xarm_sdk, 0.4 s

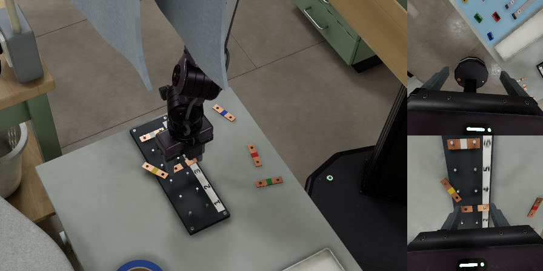R 369 -534 55, -1 0 -100, -74 67 0, 60. L 512 -16 309, 0 0 -100, 0 -100 0, 110. Camera 1119 -309 1278, -56 -14 -82, -28 96 3
right.set_servo_cartesian([368.8, -533.6, 54.6, 179.8, -0.2, -131.8])
right.set_gripper_position(461)
left.set_servo_cartesian([511.6, -15.6, 308.9, -179.9, 0.0, 0.0])
left.set_gripper_position(850)

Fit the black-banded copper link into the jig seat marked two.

right.set_servo_cartesian([416.0, -507.5, 48.2, 180.0, -0.2, -134.2])
right.set_gripper_position(384)
left.set_servo_cartesian([512.0, -16.1, 308.7, -179.9, 0.0, 0.0])
